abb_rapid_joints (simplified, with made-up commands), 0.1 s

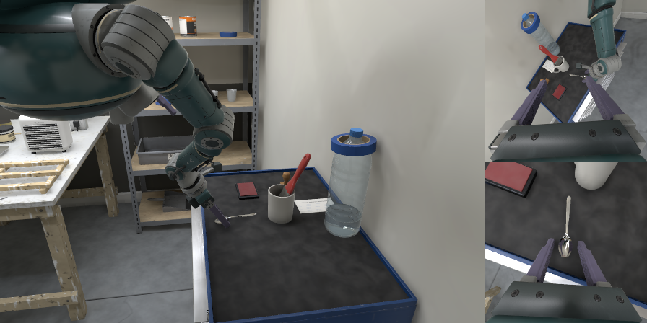R joints 45 6 -116 66 -160 68 130, 319 -102 17, 45 -25 -86, -48 -87 0, 48. L joints 36 40 -34 124 77 -75 135, 321 31 350, 19 -71 -68, -94 8 -34, 80. Torso joints 884. Camera -323 -647 600, 73 54 -42, 59 -80 1
T_ROB_R: MoveAbsJ [44.7,6.3,-115.9,65.6,-159.9,67.6,130.0], v10, fine, tool0;
T_ROB_R: g_MoveTo 48.1;
T_ROB_L: MoveAbsJ [36.0,40.4,-33.6,124.3,76.9,-75.4,135.3], v10, fine, tool0;
T_ROB_L: g_MoveTo 80.0;
Set_torso [884.0];

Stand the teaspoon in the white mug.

T_ROB_R: g_MoveTo 8.1;
